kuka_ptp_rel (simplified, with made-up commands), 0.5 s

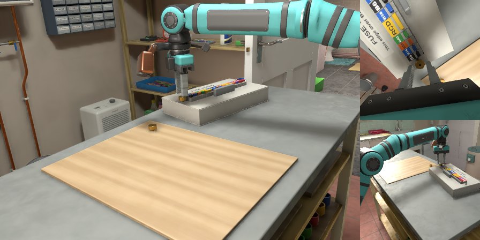R joints -14 32 57 0 91 -51, 933 220 95, 0 0 -100, -91 42 0, 32. Base. Camera 235 954 377, 65 -67 -35, -73 -68 -6

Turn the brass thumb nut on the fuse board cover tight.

PTP_REL {A1 -0.09, A2 -0.21, A3 0.39, A4 -0.23, A5 -0.38, A6 -50.34}
